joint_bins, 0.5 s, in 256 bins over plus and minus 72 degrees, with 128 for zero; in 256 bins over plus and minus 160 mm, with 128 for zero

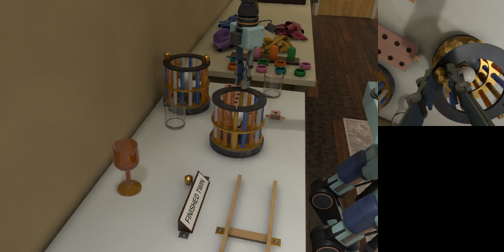R joints -1 21 1 105 0 53 -44, 494 17 197, 0 0 -100, -72 69 0, 22. Torso joints 322. Base. Camera 371 1114 669, 23 -83 -51, -96 -27 0

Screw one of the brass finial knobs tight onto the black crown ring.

112 128 108 128 137 128 229 34 128 128 128 128
